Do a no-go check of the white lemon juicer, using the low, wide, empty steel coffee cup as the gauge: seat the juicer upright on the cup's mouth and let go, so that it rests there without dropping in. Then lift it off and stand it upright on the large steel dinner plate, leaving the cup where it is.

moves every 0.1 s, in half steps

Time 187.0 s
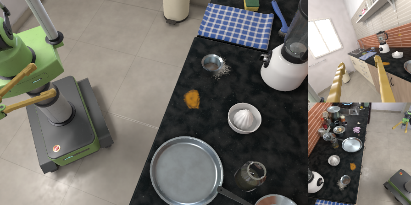C561 R411652359576507565564514424096e329561418

R499498503500500500475
R511502503
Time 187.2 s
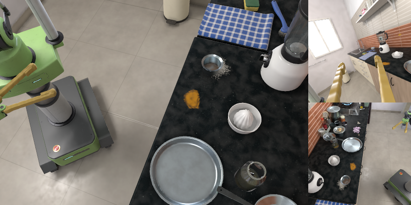C561 R411652359576507565564514424093e329561418

R530510502498502501500
R557520501497506504500
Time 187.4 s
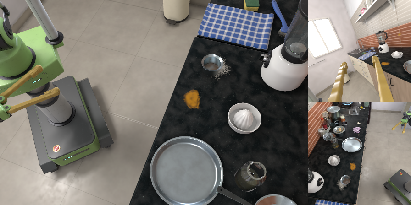C561 R416654358576508564563514424077e329561417

R582528501497510506500
R598534501495512507500
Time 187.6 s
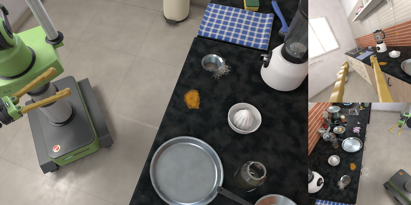C561 R425657359578510562560515422071e332562416

R607536501493514508500
R607538501493516508500
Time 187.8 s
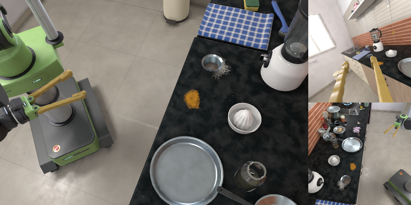C561 R436661358580514558556514419071e335563414

R609538500491518509500
R609540500492520511500
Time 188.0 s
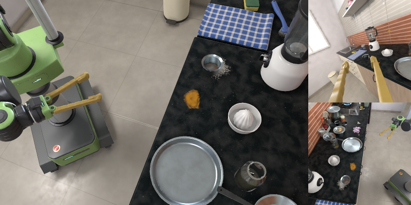C561 R448666358583518553551514415071e338563412

R609538500492520511500
R609538500492520511500
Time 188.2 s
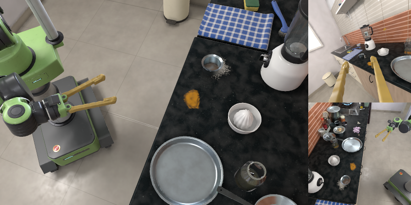C561 R459670358585523547545514412071e342564411

R610538497492522511500
R609538500491522512500
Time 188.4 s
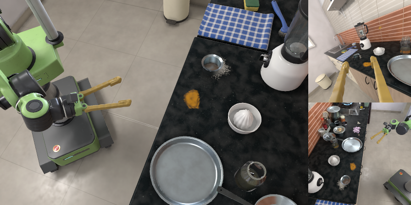C561 R470674358587527540538513408071e346565411

R606538499491522512500
R609538500491520512500
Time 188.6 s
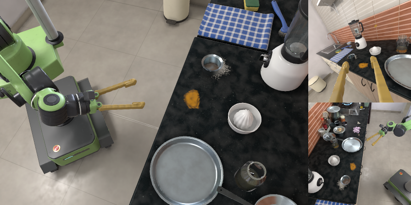C561 R481678358589532533531512406071e350566410

R611538499491520512500
R611538499492522511500
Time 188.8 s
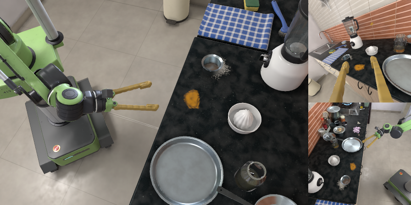C561 R493683357589537527525510404071e356568410

R609538500492522511500
R609540500492520511500
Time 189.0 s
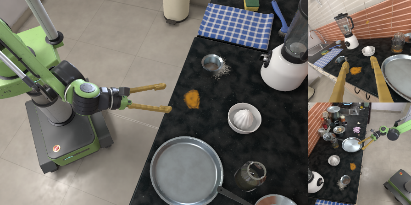C561 R504687357589541519517509402071e361570409

R609540500490518510500
R606538499491518509500
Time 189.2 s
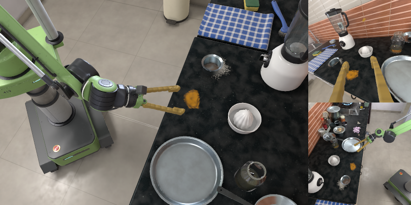C561 R515691357589544513511506401071e368572409

R609538500491518509500
R609538500494518510500
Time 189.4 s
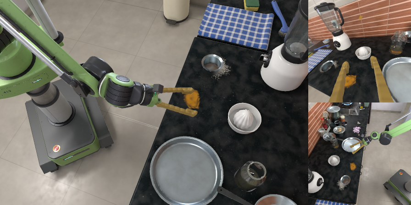C561 R527695356588547506505504400071e375576408

R609538500493516508500
R607538501495514507500
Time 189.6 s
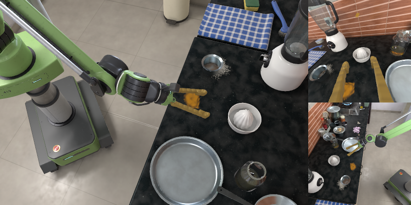C561 R538699356587550501500502400071e383580408

R609538500495512507500
R605536500496510505500
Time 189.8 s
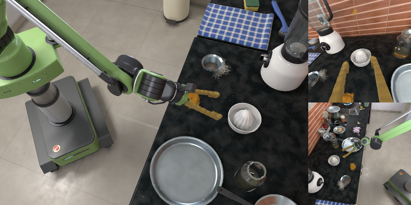C561 R550704356585552497496500400071e391585408

R600534500
R583528503
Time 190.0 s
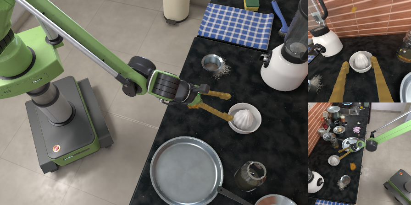C561 R560707356585553495494500400071e398591407

R562520501
R533510502
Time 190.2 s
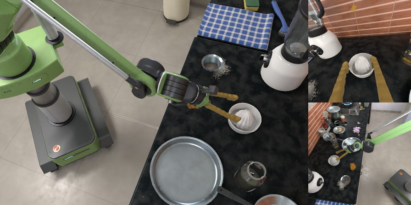C561 R565709356585553495494500400071e403595406

R514504501
hold
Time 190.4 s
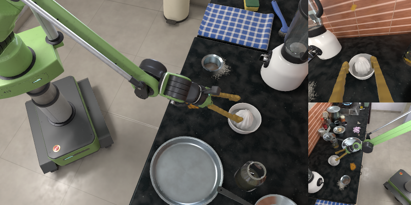C561 R566710356585552495494500400071e404597406

hold
hold
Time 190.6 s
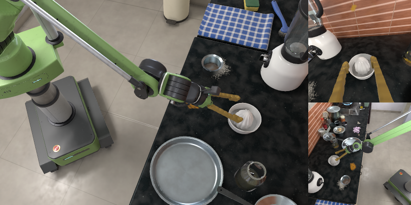C561 R566710356585552495494500400071e404597406

hold
R499496503
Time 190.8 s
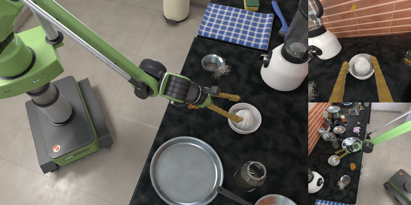C561 R566710356585552495494500400071e404597406

R500494504
hold
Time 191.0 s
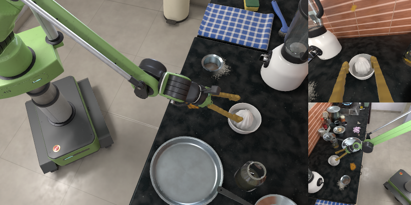C561 R566709356585552495494500400071e404597406

hold
R498498501
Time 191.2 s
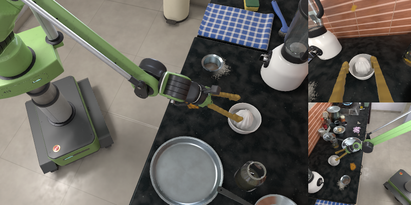C561 R566709356585552495494500400071e404597406

hold
R501500502
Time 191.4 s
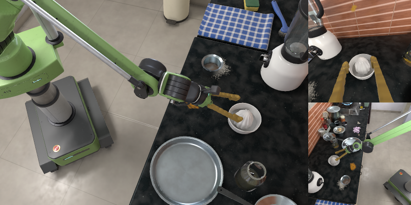C561 R566709356585552495494500400071e404597406

R513512500
R529526498
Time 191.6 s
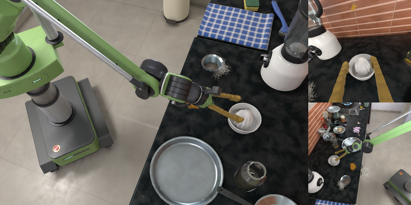C561 R568711356585552495494500400071e405598406

R541542496
R543548495
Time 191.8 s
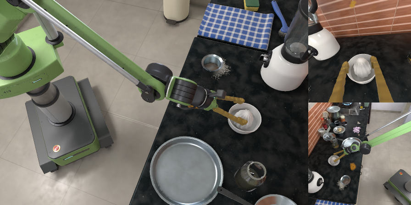C561 R573716355585552495494500400071e409602405

R534546495
R521540497
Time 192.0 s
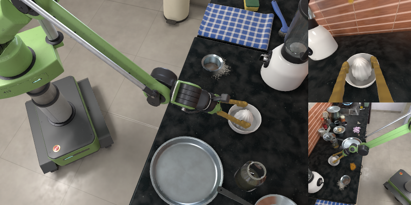C561 R576721354585552495494500400071e413607404

R512532501
R509526500
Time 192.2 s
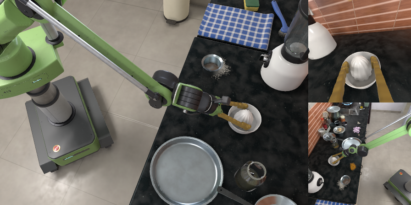C561 R577724354585552495494500400071e415610403

R505514502
hold
